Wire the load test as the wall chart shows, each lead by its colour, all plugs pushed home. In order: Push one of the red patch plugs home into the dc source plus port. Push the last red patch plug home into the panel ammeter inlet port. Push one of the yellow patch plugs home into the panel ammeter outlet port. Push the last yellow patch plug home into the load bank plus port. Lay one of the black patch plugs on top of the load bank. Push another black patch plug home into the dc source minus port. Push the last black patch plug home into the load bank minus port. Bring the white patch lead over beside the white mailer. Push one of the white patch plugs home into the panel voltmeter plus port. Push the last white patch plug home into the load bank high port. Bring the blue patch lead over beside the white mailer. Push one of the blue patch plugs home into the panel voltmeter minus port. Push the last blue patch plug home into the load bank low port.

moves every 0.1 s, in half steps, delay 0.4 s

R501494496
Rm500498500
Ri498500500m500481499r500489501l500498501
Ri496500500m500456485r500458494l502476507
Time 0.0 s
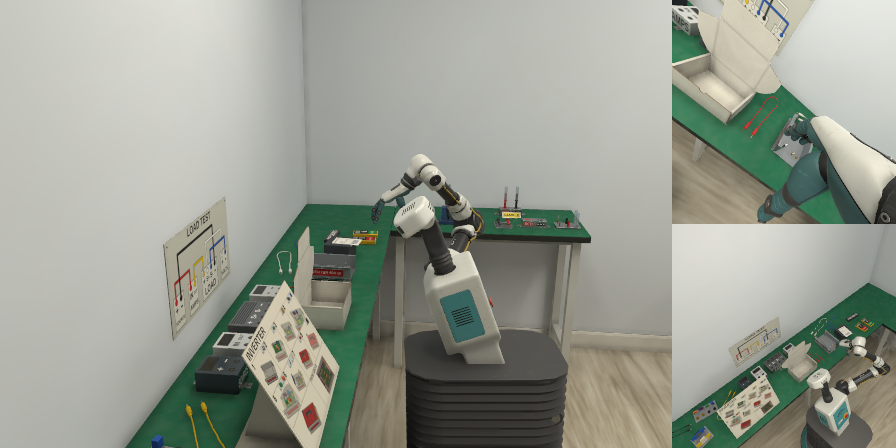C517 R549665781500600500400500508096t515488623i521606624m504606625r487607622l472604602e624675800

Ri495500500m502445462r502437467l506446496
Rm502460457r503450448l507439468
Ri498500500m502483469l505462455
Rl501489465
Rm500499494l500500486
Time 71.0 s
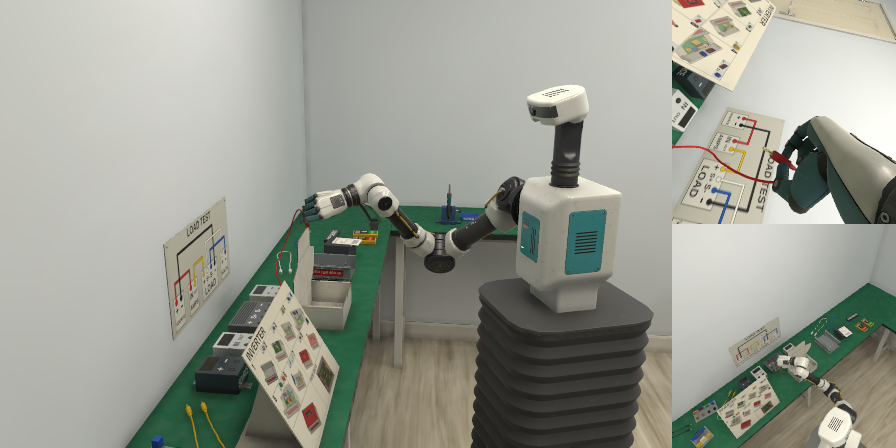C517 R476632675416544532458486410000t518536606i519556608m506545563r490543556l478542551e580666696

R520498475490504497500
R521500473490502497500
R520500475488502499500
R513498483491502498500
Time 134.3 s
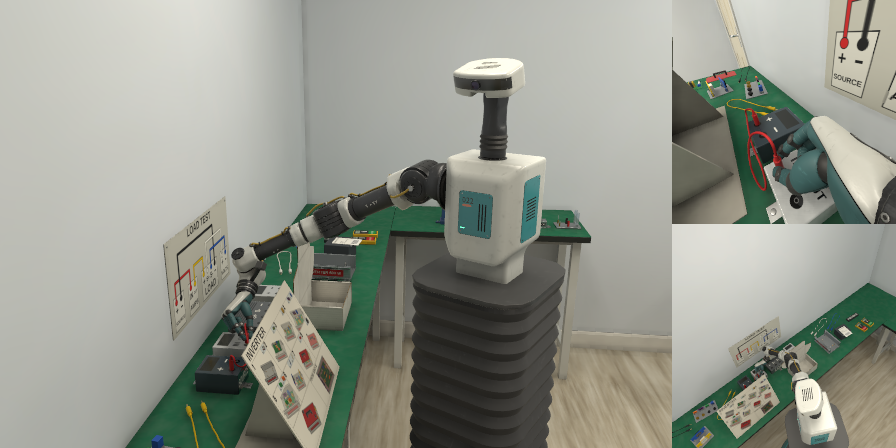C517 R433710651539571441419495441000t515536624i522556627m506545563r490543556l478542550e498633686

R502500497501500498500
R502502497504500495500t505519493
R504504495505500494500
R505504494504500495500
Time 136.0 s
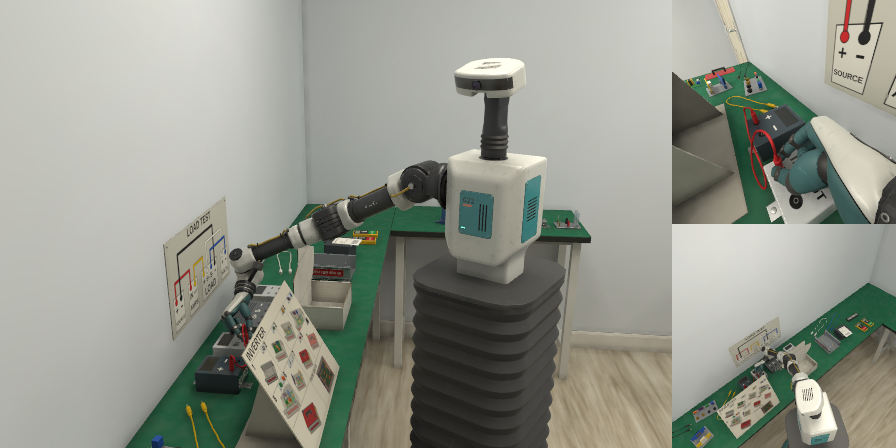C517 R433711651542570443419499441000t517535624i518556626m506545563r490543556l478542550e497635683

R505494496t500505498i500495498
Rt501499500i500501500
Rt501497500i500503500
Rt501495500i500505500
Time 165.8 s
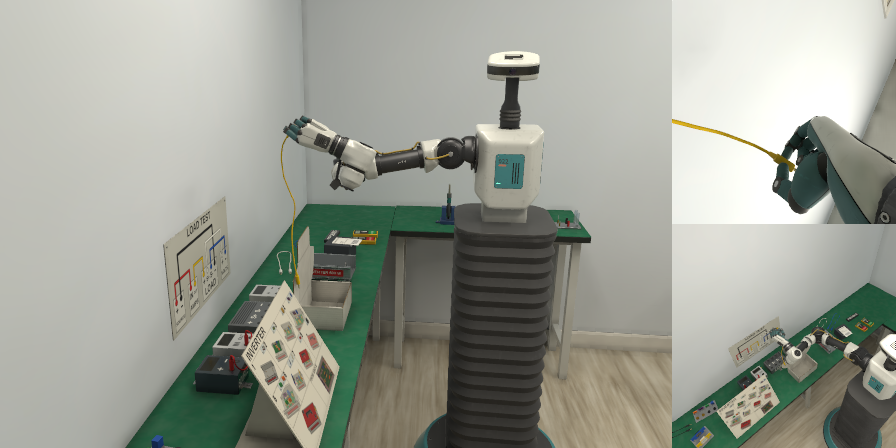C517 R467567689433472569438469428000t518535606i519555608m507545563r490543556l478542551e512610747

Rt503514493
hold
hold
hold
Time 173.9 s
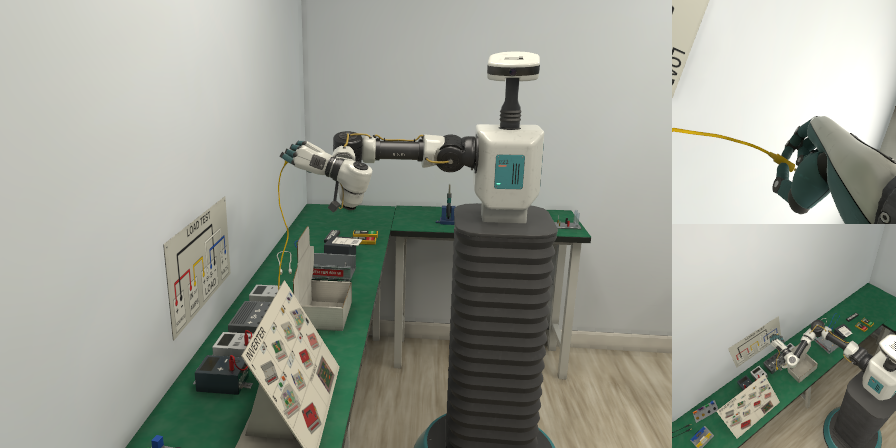C517 R465588691435495576434455440000t517535606i519555608m507545563r490543556l478542551e511592747

R504500511472500501500
R504502511470500500500
R504502508471500498500
R504504508472502496500e507554490
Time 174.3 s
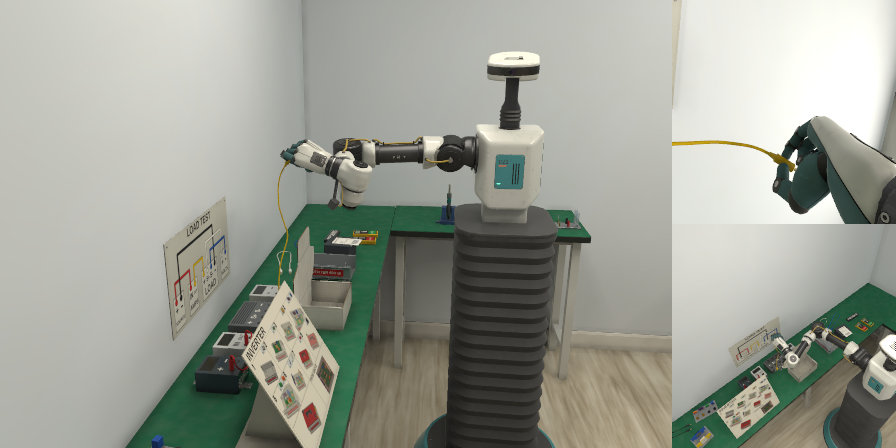C517 R465589693434509574436442449000t517535606i519555608m507545563r490543556l478542551e511598749

R504502505472502496500e508548486
R504504505471504495500e509552482
R504504501475504496500
R504502498484502498500
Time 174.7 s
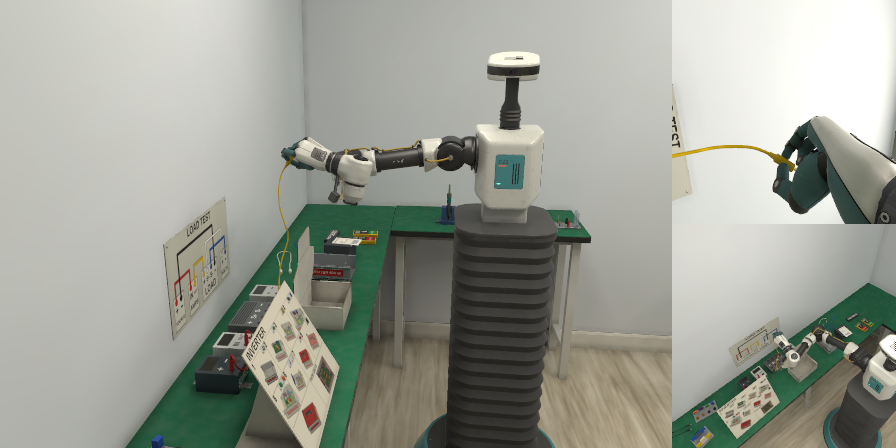C517 R465591696433525570436433463000t517535606i519555608m507545563r490543556l478542551e512608749

R502500497496500502500
R504498498506500505500
R505498496512500507500
R506498495514502508500
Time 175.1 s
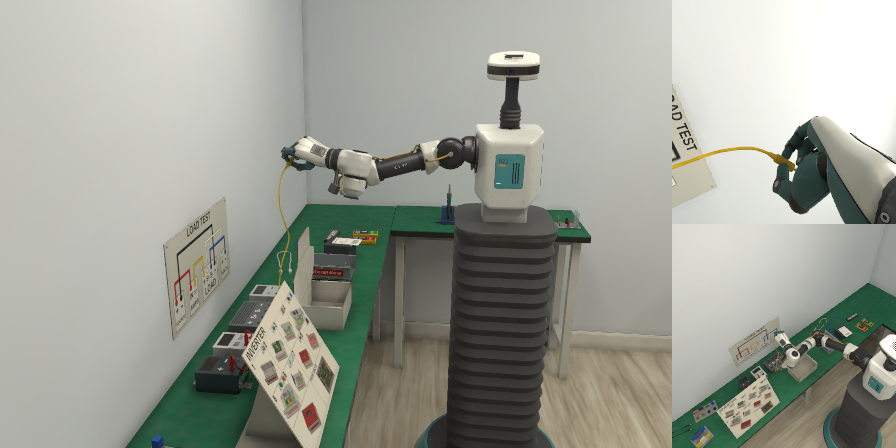C517 R465593697436540565433430477000t517535606i519555608m507545563r490543556l478542551e514618745

R506496492513502510500
R507496490513502510500
R507498490513502510500
R506498495508502506500
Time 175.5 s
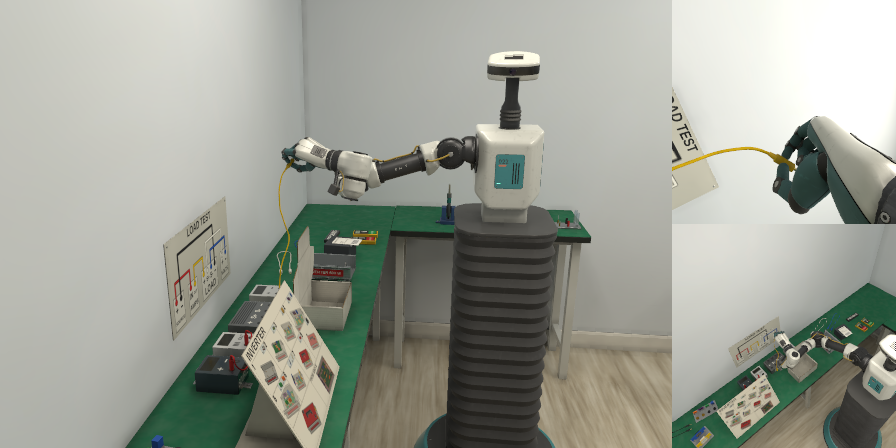C517 R465593697435537566434428476000t517535606i519555608m507545563r490543556l478542551e515619745

hold
hold
hold
hold
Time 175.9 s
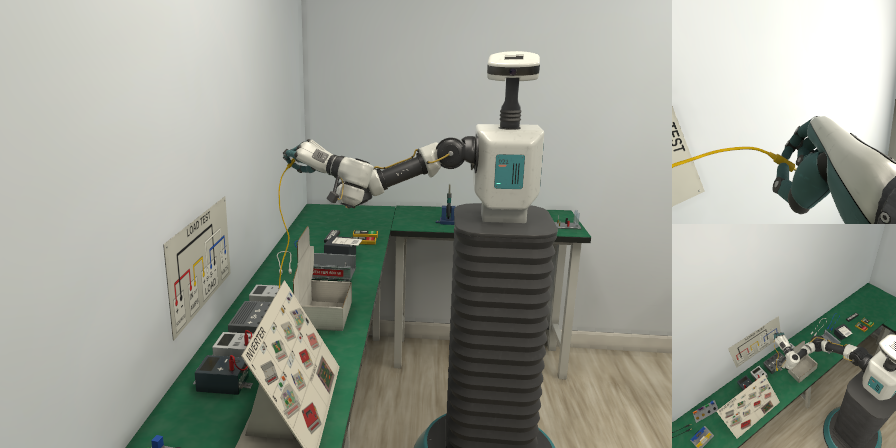C517 R466593695434527570439427471000t517535606i519555608m507545563r490543556l478542551e517627742

hold
hold
R502498497
hold
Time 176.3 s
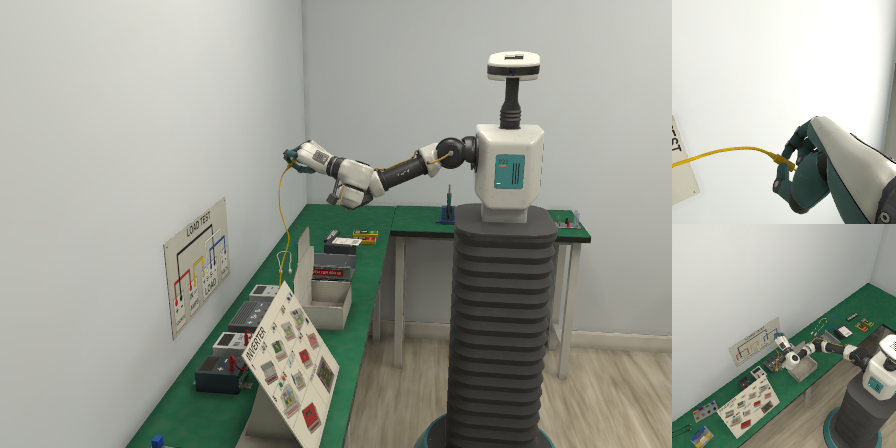C517 R466593695434526571439426470000t517535606i519555608m507545563r490543556l478542551e517627741

hold
hold
hold
hold
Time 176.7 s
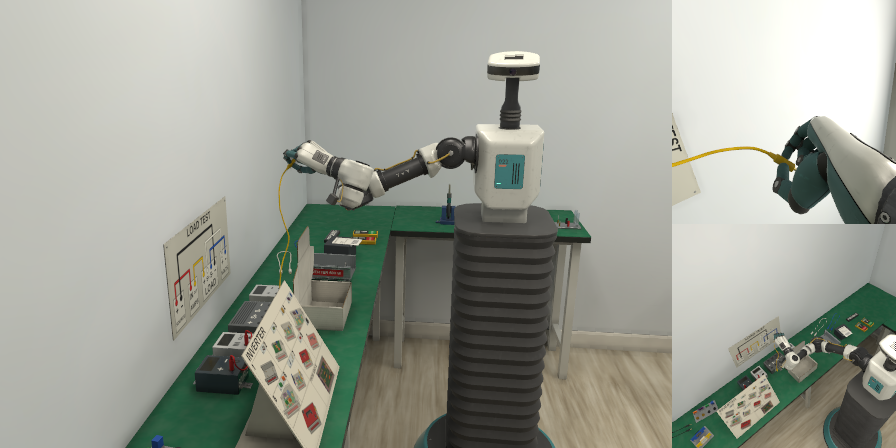C517 R466593695434526571439426470000t517535606i519555608m507545563r490543556l478542551e517628741

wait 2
R500512497504502498500
R496528495508502496500
R498532493506502495500
R501524496505500496500t503514494
R502518497502500497500
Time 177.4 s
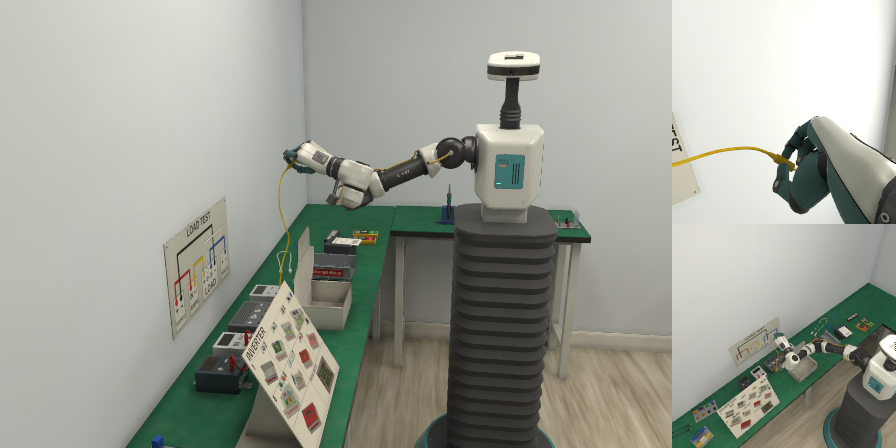C517 R466593695434525571439426470000t517535606i519555608m507545563r490543556l478542551e518628741

R504514498502500497500
R504512498
R504510498501500498500
R502510497500500497500
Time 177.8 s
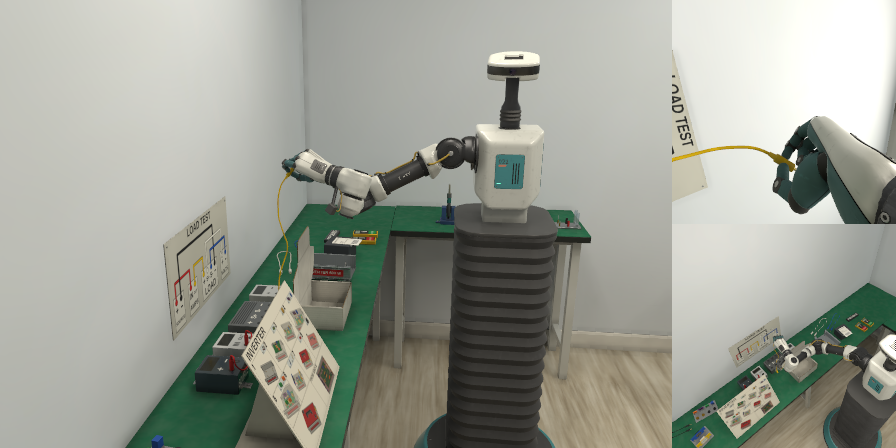C517 R465600694435524572437430467000t518535606i519555608m507545563r490543556l478542551e519632741

R504510498501500496500
R505510496
R505512496500500497500
R506512495500498497500
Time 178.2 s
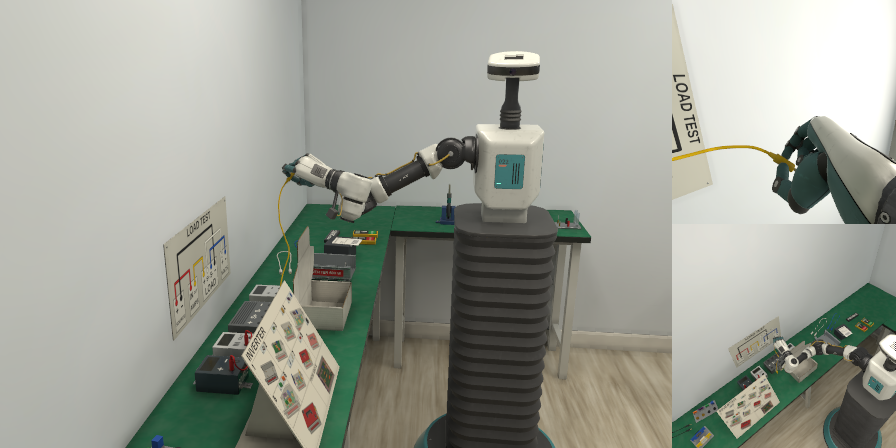C517 R465603694436525573436431467000t518535606i519555608m507545563r490543556l478542551e520633741

R508510496500498497500
R509512495501498496500
R511512496
R513514493498496496500
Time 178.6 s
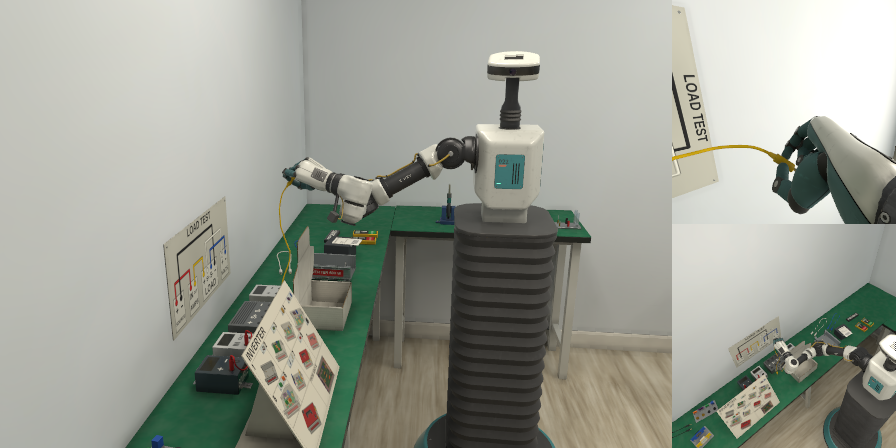C517 R466606694437526573434433466000t518535606i519555608m507545563r490543556l478542551e521636740

R515514491498496496500
R517516491498496493500
R520520490498494493500
R524522488496492492500
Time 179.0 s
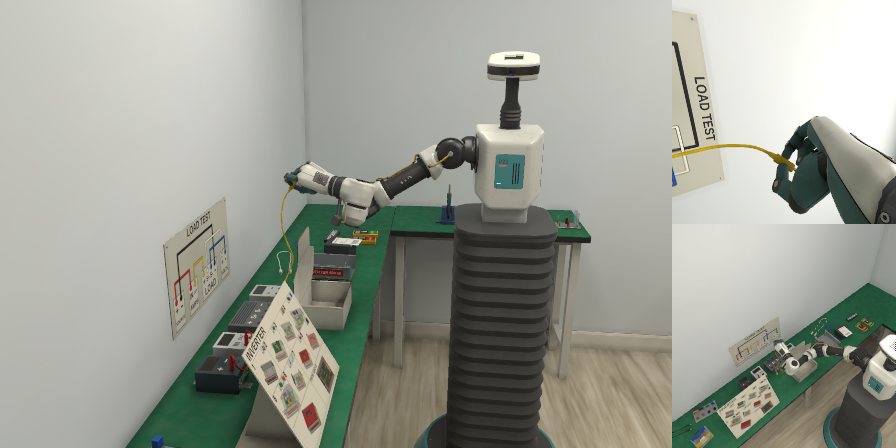C517 R467609693436528572433435465000t518535606i519555608m507545563r490543556l478542551e522638740

R525526487496492492500
R529528485495492491500
R533532483493490490500
R537538481493488487500
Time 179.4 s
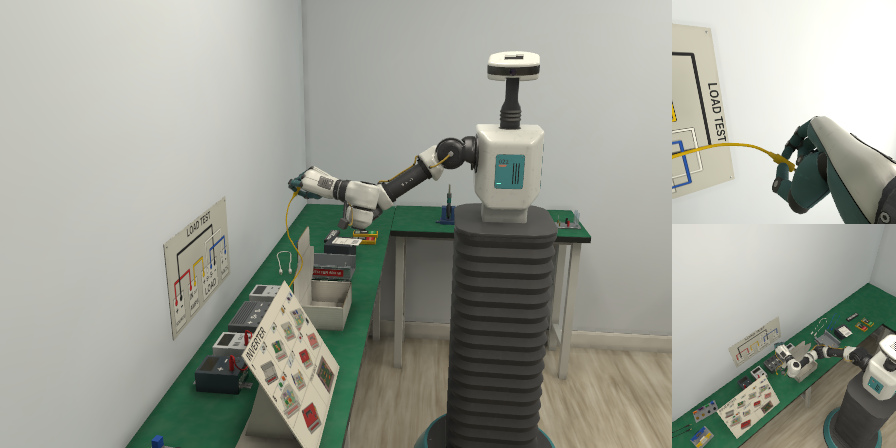C517 R470614691435532569431437464000t518535606i519555608m507545563r490543556l478542551e524641740

R540546478491486485500
R542556472489484481500
R543566467484482478500
R530582458481480475500
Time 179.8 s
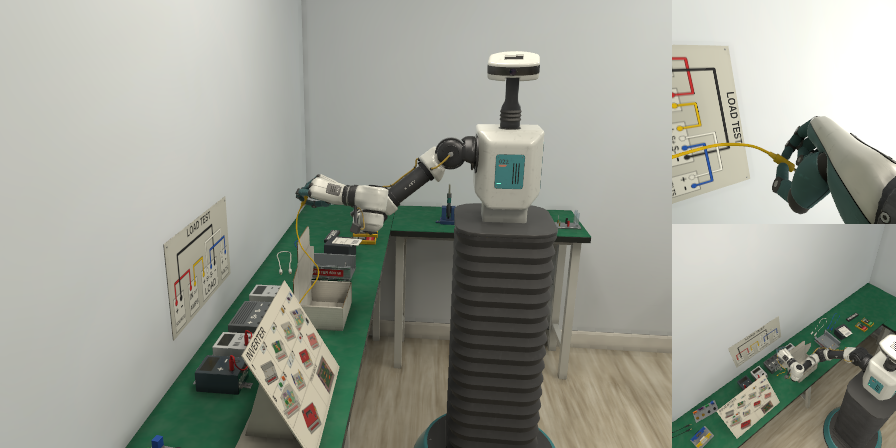C517 R476621688433539563429441462000t518535606i519555608m507545563r490543556l478542551e528646739

R515596448478480473500
R494606445476482472500
R483608449476484472500
R483612459476486472500
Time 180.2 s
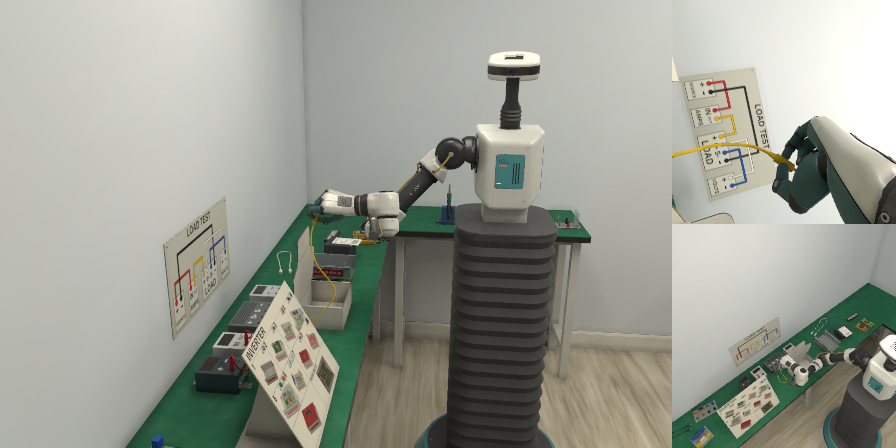C517 R484634681432554550426447458000t518535606i519555608m507545563r490543556l478542551e536655737

R491616473478486470500
R501620486479486469500
R508624496480488467500
R514622505481488465500
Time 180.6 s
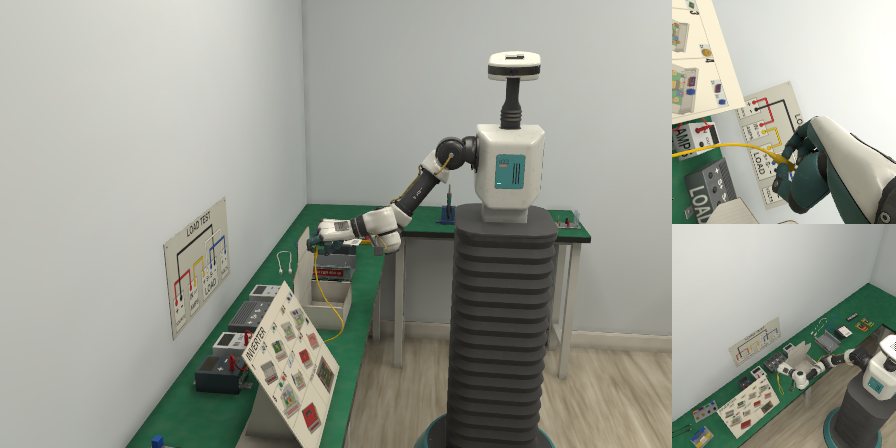C517 R483657670440573532422455457000t518535606i519555608m507545563r490543556l478542551e542660738

R517620511481488465500
R522620517480490464500
R527618521481490463500
R529614528479490461500
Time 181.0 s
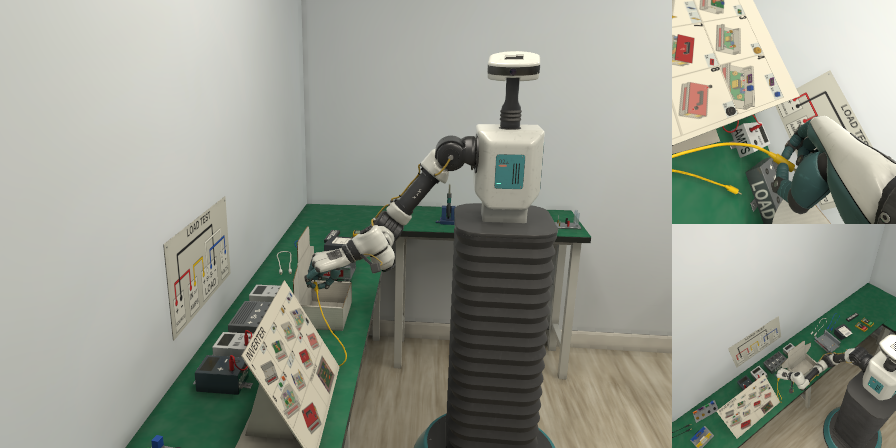C517 R483684666456589516417467455000t518535606i519555608m507545563r490543556l478542551e543661746

R530606530478490463500
R527586531482492468500
R522562524485492476500
R513532513493496487500
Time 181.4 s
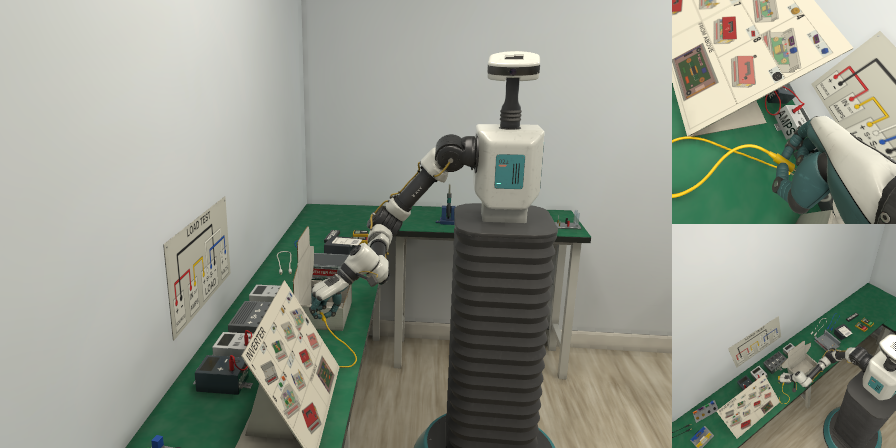C517 R489709670480598501414483452000t518535606i519555608m507545563r490543556l478542551e543659757

R508510503496498495500
hold
hold
hold
